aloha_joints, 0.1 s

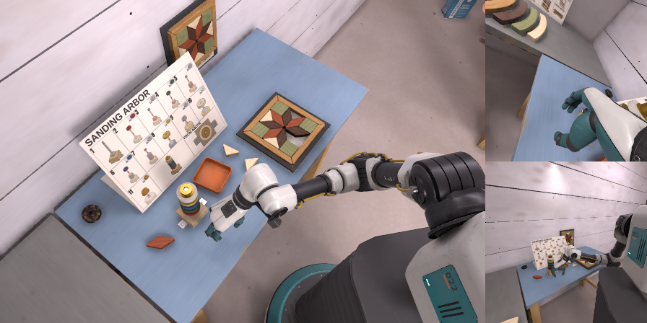R joints -8 31 121 34 -71 -4, 400 -298 65, 0 -1 -100, 94 34 0, 47, tips 15 16 124, 24 78 125, 6 78 125, -10 40 66, -21 39 59. Torso joints 390. Base. Camera 440 14 1051, -11 -47 -88, -98 18 3
[-0.140, 0.533, 2.109, 0.589, -1.234, -0.069, 0.49, 0.015, 0.016, 0.124, 0.024, 0.078, 0.125, 0.006, 0.078, 0.125, -0.010, 0.040, 0.066, -0.021, 0.039, 0.059, 0.390, 0.000, 0.000, 0.000]

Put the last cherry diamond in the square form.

[-0.100, 0.447, 2.097, 0.499, -1.283, -0.049, 0.48, 0.015, 0.016, 0.124, 0.024, 0.078, 0.125, 0.006, 0.078, 0.125, -0.010, 0.040, 0.066, -0.022, 0.039, 0.059, 0.390, 0.000, 0.000, 0.000]
